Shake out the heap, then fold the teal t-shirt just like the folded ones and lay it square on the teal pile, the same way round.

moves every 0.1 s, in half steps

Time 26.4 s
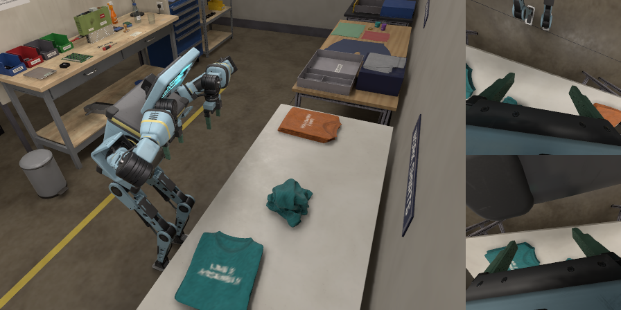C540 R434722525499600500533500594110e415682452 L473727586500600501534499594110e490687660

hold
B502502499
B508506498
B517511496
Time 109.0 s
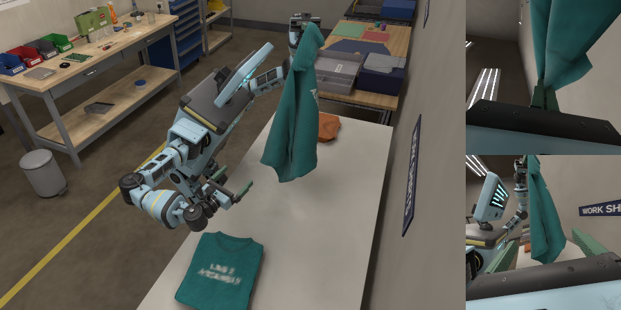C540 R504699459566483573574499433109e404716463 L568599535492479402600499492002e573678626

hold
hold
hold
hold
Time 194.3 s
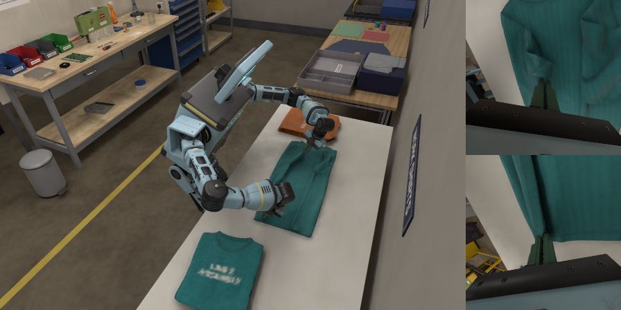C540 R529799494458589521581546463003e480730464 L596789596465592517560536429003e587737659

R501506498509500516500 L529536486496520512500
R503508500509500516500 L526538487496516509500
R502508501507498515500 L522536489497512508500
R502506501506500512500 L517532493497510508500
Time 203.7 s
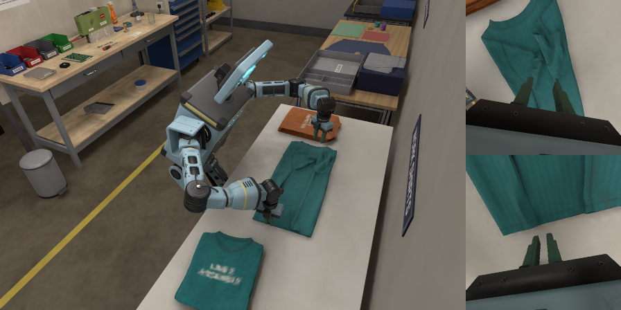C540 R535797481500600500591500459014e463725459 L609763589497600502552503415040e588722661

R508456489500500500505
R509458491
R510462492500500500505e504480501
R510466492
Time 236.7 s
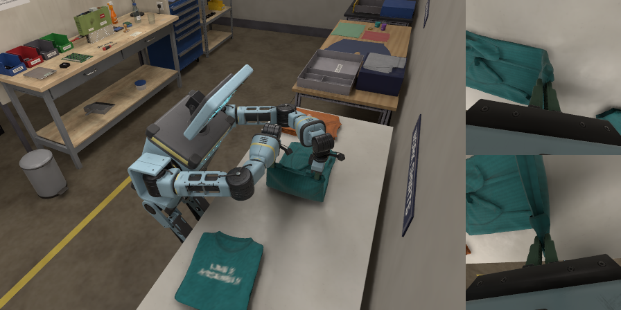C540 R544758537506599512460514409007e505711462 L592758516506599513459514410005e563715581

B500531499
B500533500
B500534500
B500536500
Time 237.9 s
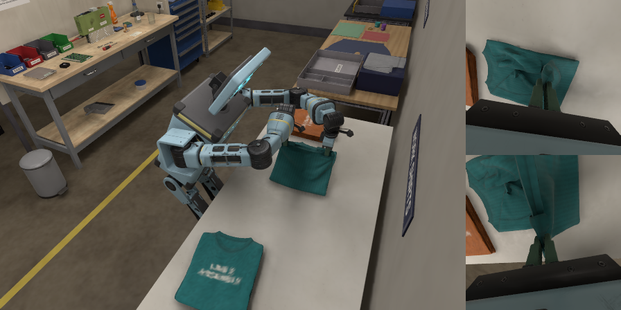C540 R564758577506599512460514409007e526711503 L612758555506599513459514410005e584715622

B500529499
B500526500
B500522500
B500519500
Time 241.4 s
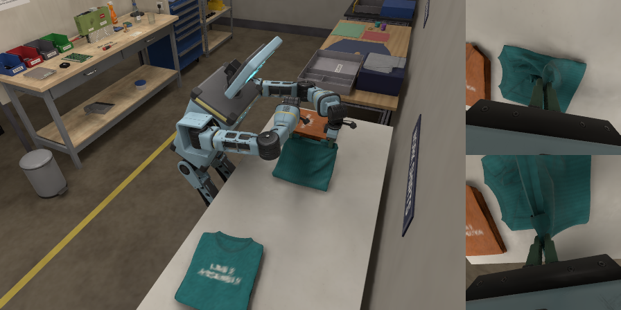C540 R572758593506599512460514410007e535712517 L620759572506599513458514410005e596715638

R485500470 L485500470 B500516500
R485500470 L485500470 B500517500
R486500471 L485500470 B500517500
R486500471 L486500471 B500516500
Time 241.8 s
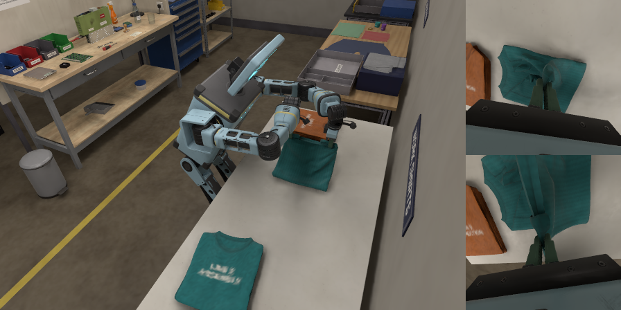C540 R572758593506599513460514410007e536712517 L620759572506599513458514410005e597715638

R485500470 L486500471 B500516500
R485500470 L485500470e487490474 B500516500
R487500474 L485500473 B500516500
R487500474 L487498474 B500516500
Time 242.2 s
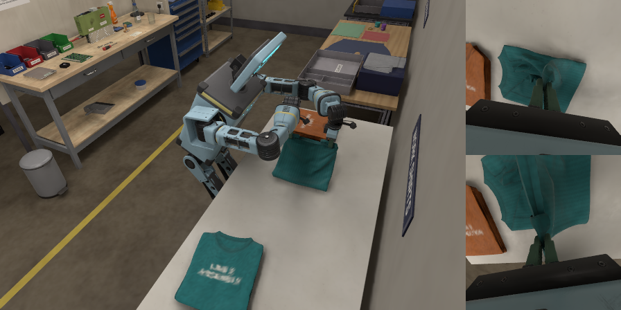C540 R572758593506599513460514410007e535712517 L620758571506599513458514410005e597714639

R487500474 L487502474 B500515500
R487500474 L487500474 B500514500
R487500476 L488500475 B500514500
R489500478 L489500478 B500513500
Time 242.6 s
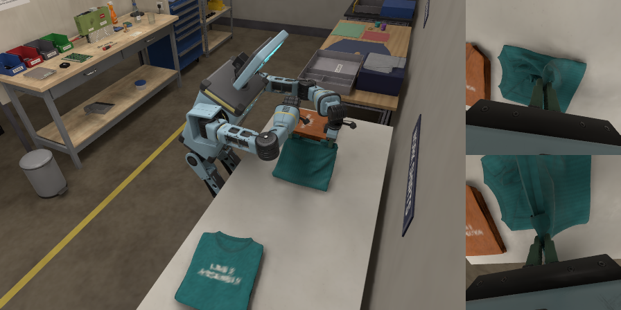C540 R572759593506599513460514410007e534713518 L620758572506599513458514410005e597714639

R489500480 L489500480 B500512500
R491500482 L489500480 B500511500
R491500482 L489500480 B500510500
R491500484 L493500483 B500509500
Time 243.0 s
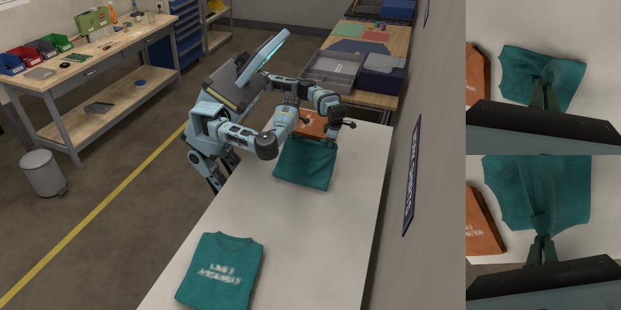C540 R572758594506599513460514410007e533713519 L620758572506599513458514410005e596713639

R493500485 L493500485 B500508500
R494500488 L494500488 B500506500
R494500491 L494500491 B500505500
R496500492 L496500492 B500504500
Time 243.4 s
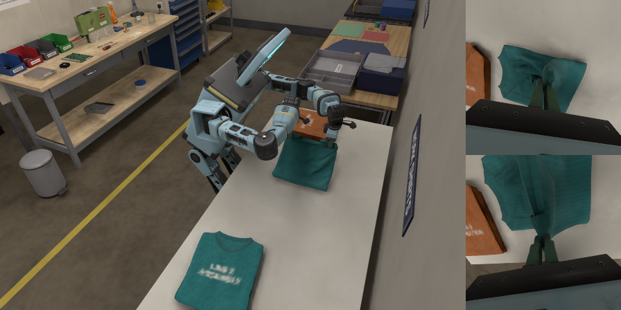C540 R572758594506599513460514410007e533714519 L620758572506599512458514410005e595713639

R497500493 L499500494 B500503499
hold
hold
hold
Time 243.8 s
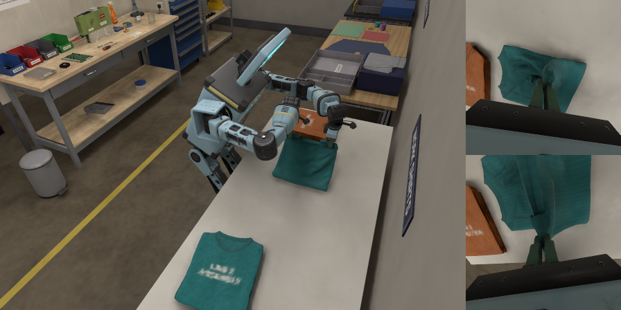C540 R572758593506599513460514410007e532714519 L620758571506599512458514410005e595713638

hold
hold
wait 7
R502504504 L502504504
R505508511497500500500 L505508511497500500500
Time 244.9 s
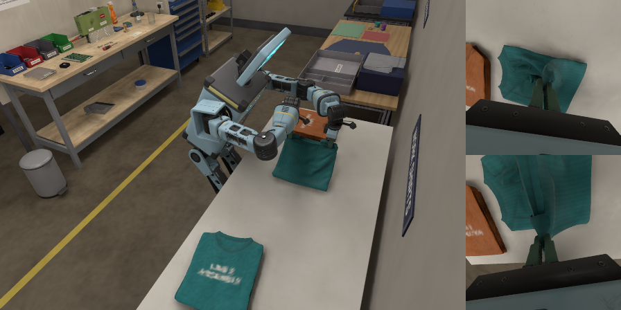C540 R572759594506599513460514410007e532714519 L621759572506599512458514410005e595713639

R508516520496500502500 L508514520495500504500
R512522528493500503500 L512522528492500504500
R513528534492500504500 L516528533492498504500
R515532537492500504500 L515532537492498504500
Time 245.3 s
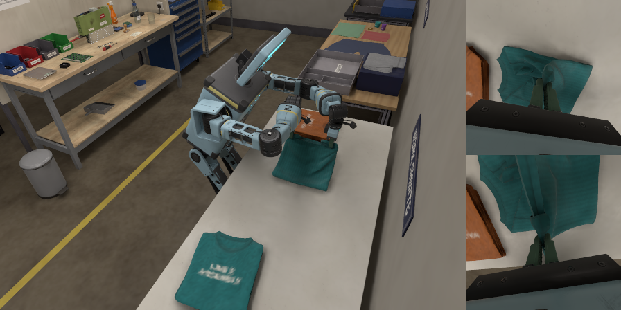C540 R575764600503600507459508409007e538715526 L623764579504600507459508409005e602717648

R515536537491498503500 L515534537489500505500
R515538535489498505500 L516536536489500505500
R513538534489500505500 L515538535489498505500
R513538534489500505500 L514540532488500506500
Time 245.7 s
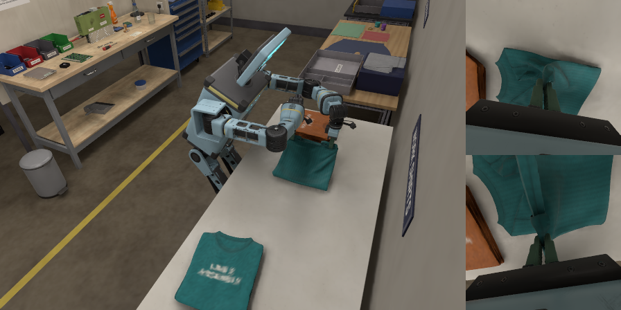C540 R578773608500600499460499408007e546717537 L626773586500600499459499409005e608724660

R513540531485500507500 L513538531485500507500
R511542530484500509500 L513540531483500507500e517526560
R511542530484500509500 L514542529482500509500e513528555
R511542527484500509500 L512542528483500510500
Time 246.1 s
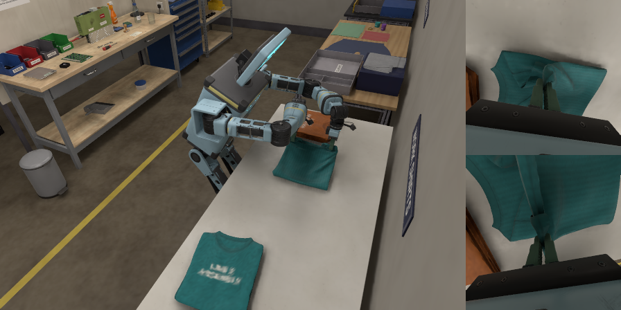C540 R580781614494599489461487409007e552720550 L629781592494599489459487410005e611731673

R508540523485500507500 L510538524485500507500
R506536519487500505500 L509534518487500505500
R505526513491500503500 L506522512489498505500
R504514508494500501500 L503514507
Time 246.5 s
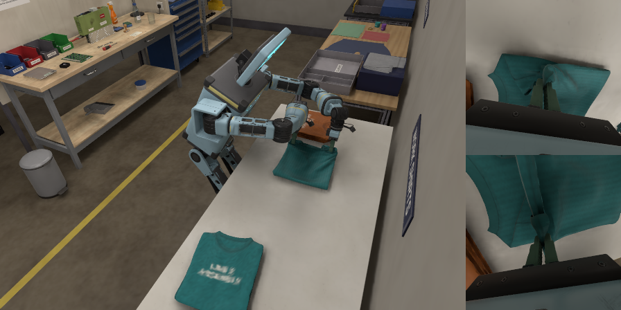C540 R582789618490597479461476411007e555724560 L631788597489597479460476411005e612737681

R500506503 L500506503497500500500
hold
R500500500
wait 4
R498500499 L500500497 B500501500
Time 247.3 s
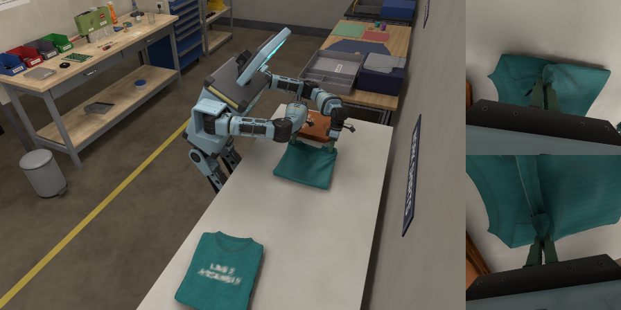C540 R582789618490597478461476411007e555724561 L631789597489597478460476412005e611738682

R498500496 L498500496 B500502500
R496500492 L497500493 B500504500
R494500491 L494500491 B500506500
R494500488 L494500488 B501507500
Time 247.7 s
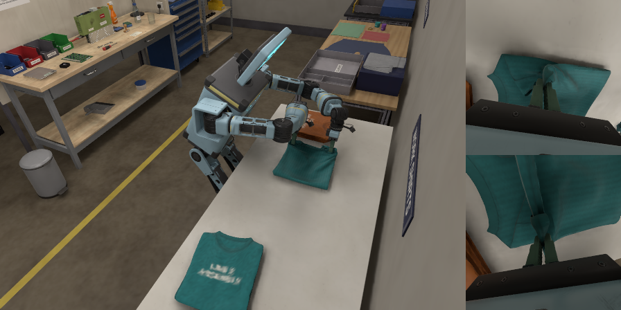C540 R582789618490597478461476411007e555724561 L631789597489597478460476412005e612738682

R492500487 L490500486 B501508500
R490500483 L490500483 B501510500
R489500480 L488500482 B501511500
R487500481 L488500479 B501512500
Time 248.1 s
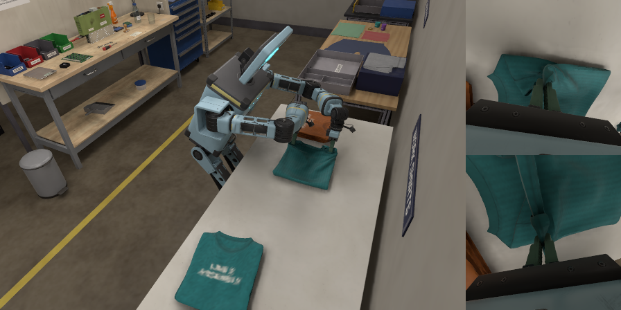C540 R582789618490597478461476411007e557723560 L631789597489597478460476412005e614738683

R486500478 L487500476 B501513500
R486500475 L486500475 B501514500
R486500475499500502500 L486500475 B501515500
R484500474 L484500474 B501515500
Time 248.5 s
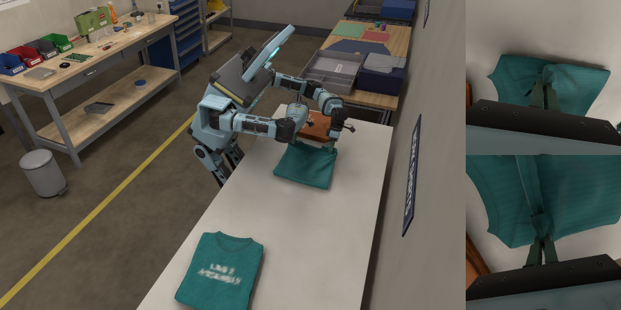C540 R582789618490597478461476411007e558723560 L631789597489597478460476412005e616738683

R485500473 L484500474 B501516500
R483500471 L483500471 B501516500
R484500474 L483500471 B501516500
R485500473 L484500474 B501516500
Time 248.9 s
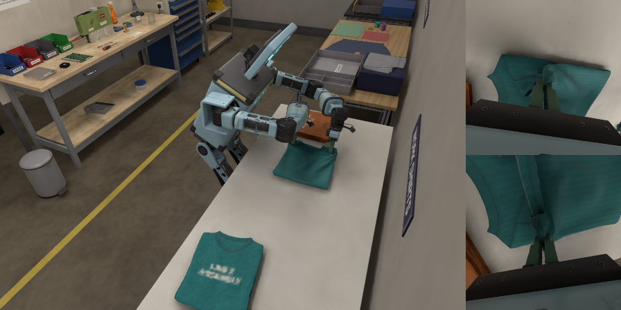C540 R582789618489597478462476411007e559723560 L631789597490597478460476412005e618738684

R483500471 L482500473 B501516500
R482500473 L485500473e494492474 B501516500
R484500474 L485500473 B501516500
R486500475 L484498474 B501515500
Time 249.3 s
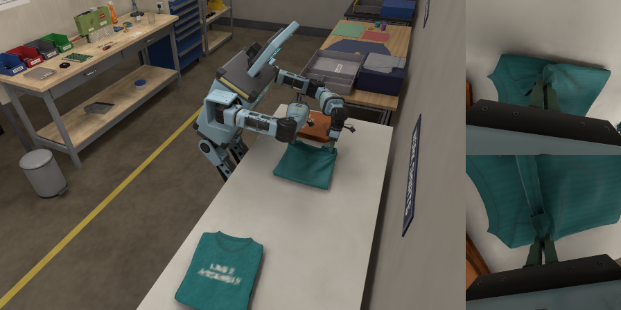C540 R582790618489597478461476411007e560722560 L631789597490597478460476412005e620737685

R487500476 L486500478 B501513500
R487500476 L486500478 B501512500
R488500479 L488500479 B501512500
R490500483 L489500480 B501511500
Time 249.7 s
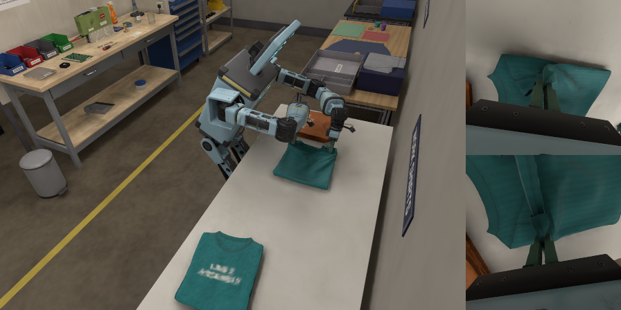C540 R582790618489597478462476411007e560722560 L631789597490597478460476412005e622737685

R492500487 L491500484 B500509500
R492500487 L492500487 B500508500
R492498487 L492498487 B500507500
R494498491 L496500492 B501505500
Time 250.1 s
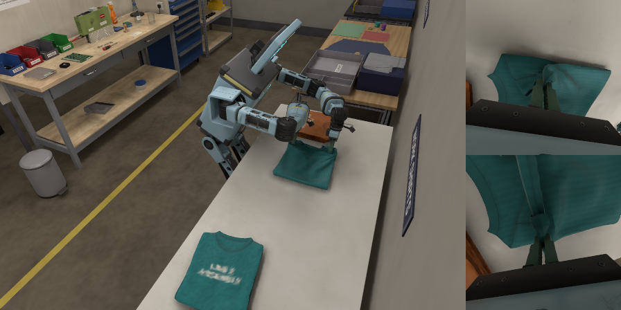C540 R582789619489597478462476411007e559722560 L631789597490597478460476412005e622737685

R496500495 L499500494 B501503500
L498500496 B500502500
R500500497
hold
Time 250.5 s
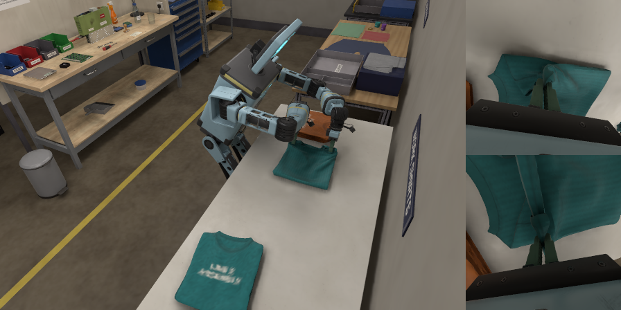C540 R582789619489597478462476411007e559722560 L631789597490597478460476412005e622737685

R500500500
L501502498500500503500
hold
L500500500500500500500
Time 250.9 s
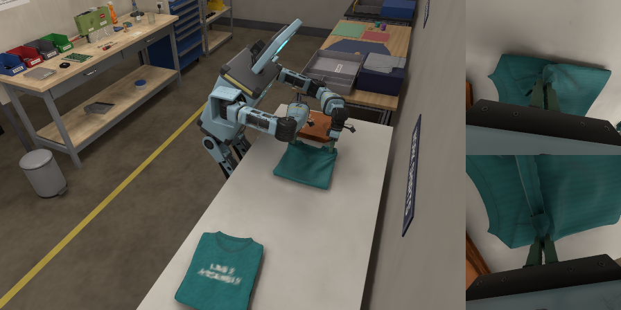C540 R582789618489597478462476411007e559722560 L631789597489597478460476412005e622737685

hold
hold
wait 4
R500506503497500500500 L500506503497500500500
R503514507493500503500 L501512506493500503500
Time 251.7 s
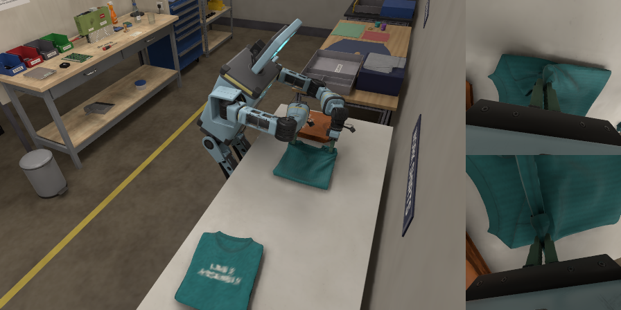C540 R582790619489597478462475411007e560722561 L631789597489597478460476412005e622738686

R505522511491500506500 L505520511489500505500
R506528512488500506500 L508528513487500508500
R505532513485500507500 L507532515485500507500
R505532513485500507500 L505530513485500507500
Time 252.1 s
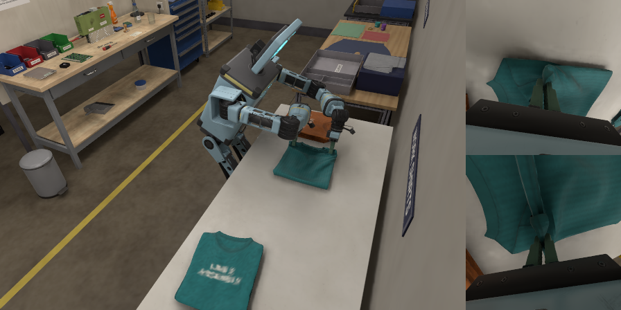C540 R583795621485594470463467413007e565725568 L632794599485594471461467414004e624744692

R503524509489500505500 L505522511488500506500
R503516507493500503500 L503514507492500504500
R500508503 L500508503
hold
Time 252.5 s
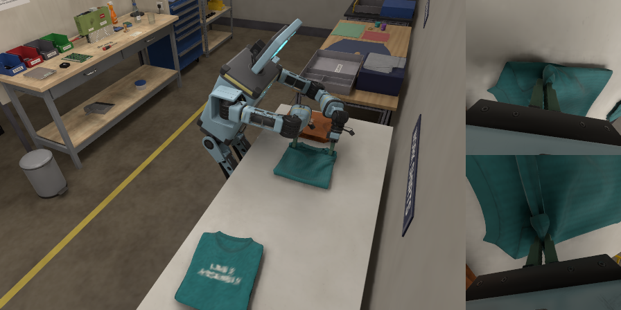C540 R584800623482591464464460416007e567728573 L632799602482591464462459417004e624747697

hold
hold
hold
R503500507508500496512 L502500504508500496514
R505502511517500493523 L504500508517500490525
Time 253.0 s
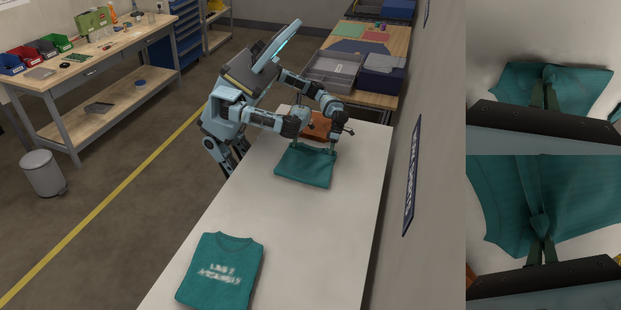C540 R584800623483593466464462415009e567728573 L633799602483593466462462416007e624747696

R505504511521502490500 L506502509522500489500
R506504512524500487516 L505506511525500488519
R508504513526500487500 L505506511526500487500
R508504510526500487500 L504506512526500487500
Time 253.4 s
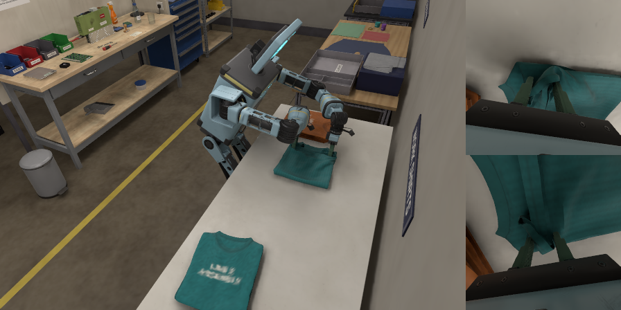C540 R586801626492598483461481410039e562730565 L634800604492598484459482411040e623742689

R506504509526500487500 L505502511526500487500
R506502509525500488500 L505502511525500488500
R502502504515500493500 L503500507515500493500
R500500503504500498503
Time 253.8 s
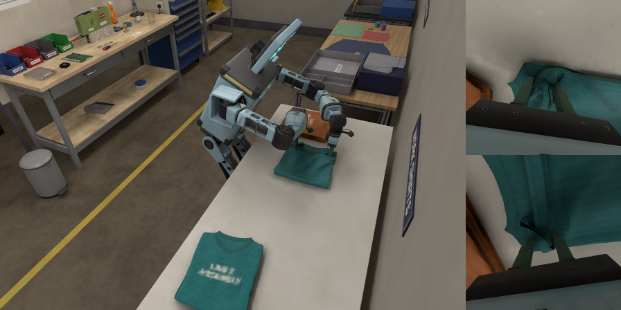C540 R586801628499600500460499408039e557733558 L635800606500600500458500409040e620739682

hold
hold
R500500497500500500497
hold
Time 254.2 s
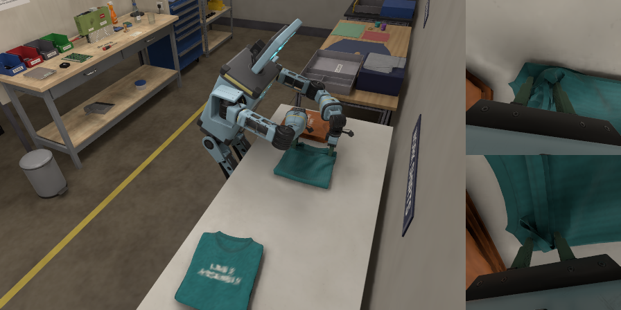C540 R587801628499600500460499408042e557733558 L635800606500600500458500409040e620739682

R500500500
hold
hold
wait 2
R503500507512500494503 L501502506512500496500
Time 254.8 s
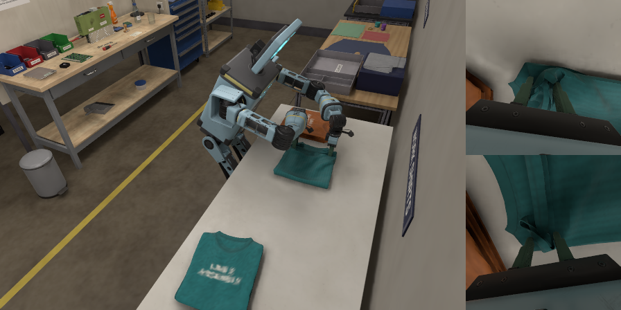C540 R586801628499600500460499408039e557732558 L635800606500600500458500409040e620739682

R506498512521500488500 L504500512523500492500
R508498513524500487500 L507498515522500489500
R511500520520500489500 L511498520520500489500
R513500526513500492500e498506499 L512502525515500493500
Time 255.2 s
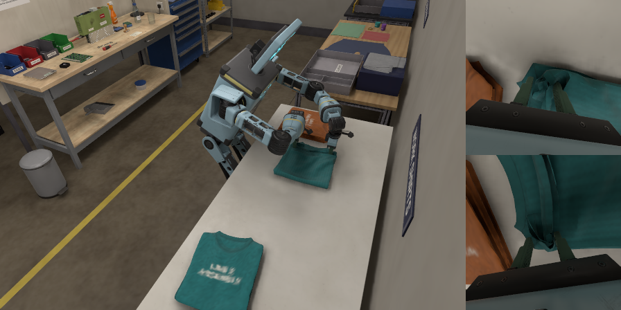C540 R588801631508598515461517410042e552736553 L637800610507599516459517410040e617737677

R513502526508500496500 L513502526508500496500e508492510
R513502526 L513502526
R513502526 L514500525
R512504525 L512504525
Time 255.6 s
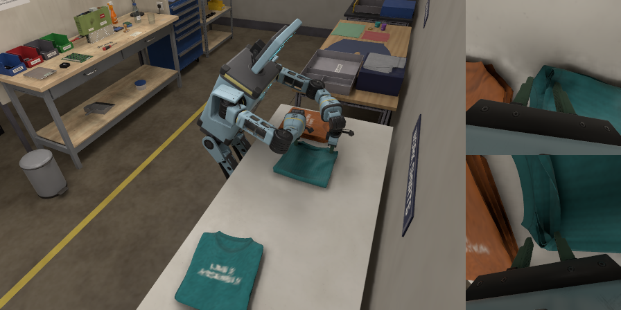C540 R591801637510598519461521410042e555737557 L640800616509598519460521411040e620736680

R511502522 L511502522
R510498521 L511496520
R507492517500500500503 L509490516500500500504
R506480512496500502500 L506480512496500502500
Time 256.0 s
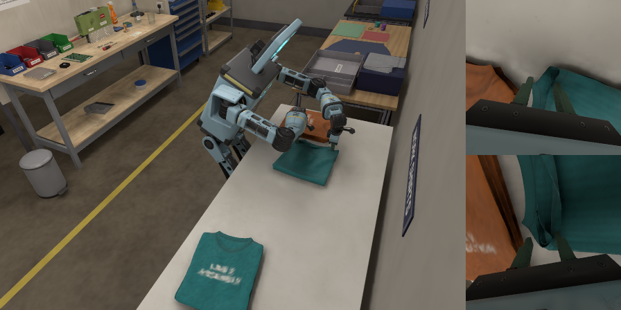C540 R593801642510598518461521410045e558737561 L642799620509598519460521411043e622736685

R503468507492500504509 L503468507492500504512
R498454499488500506500 L500454500488500506500
R494444491482500509510 L496444492482500509510
R491442484478500511500 L493440485478500511500
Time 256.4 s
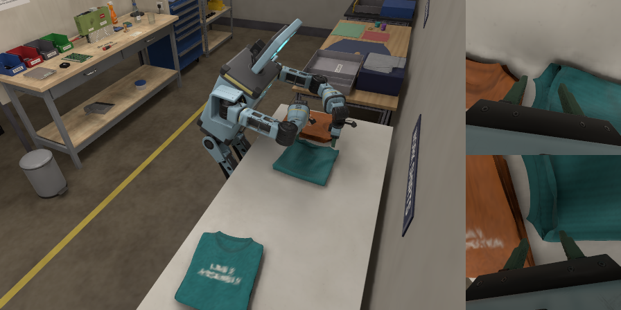C540 R593793642506599511460513409061e562730565 L642792620506599512459513410062e625733691

R491446484478500511510 L491444482478500511510e512480525
R490456483480500511500 L491456482482500509500
R491468484487500508500 L493468485487500508500
R497482491492500504500 L496482492492500504500
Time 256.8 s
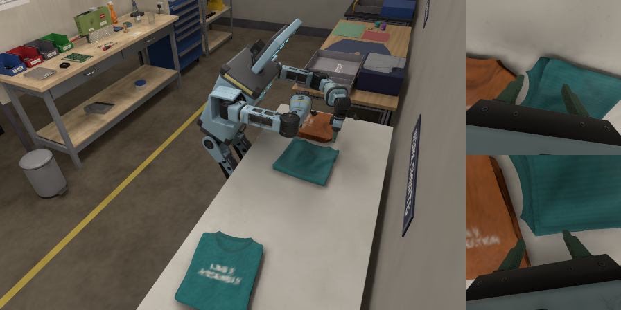C540 R591782638498600496460495408074e565721568 L640781617498600496459496409075e627730695

hold
R499500502500500500500
hold
hold
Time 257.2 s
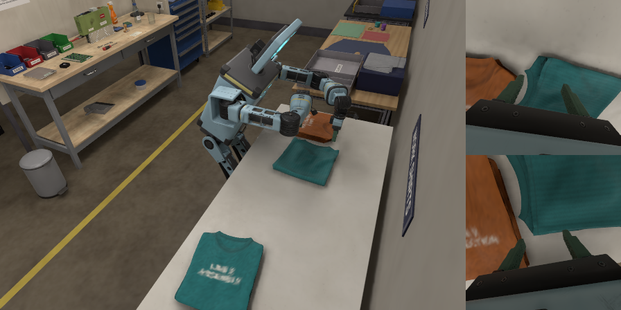C540 R591780638497600494460493409074e565721569 L640779616497600494459493409075e627730695

B497497500
B492491500
R498500499 B487484500
B482478501
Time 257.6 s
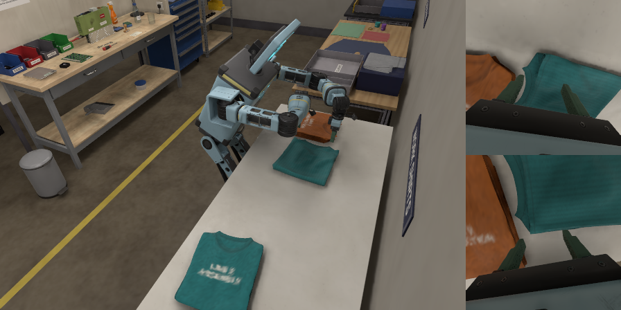C540 R587781636497600494460493409074e561721567 L636780615497600494459493409075e623730694

B478474501
B475471501
B472468500
B471466500
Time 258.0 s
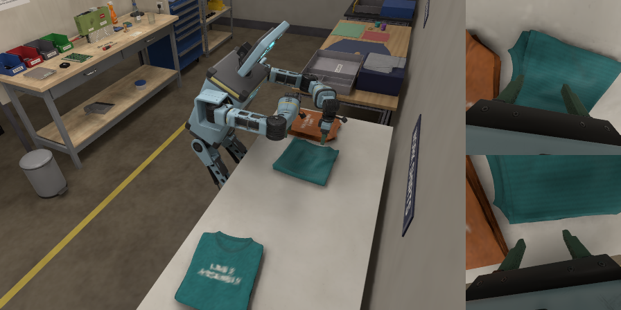C540 R572781630497600494460493408074e545721561 L620780608497600494459493409075e608730687

B471465501
B472466501
B473469501
B476472501
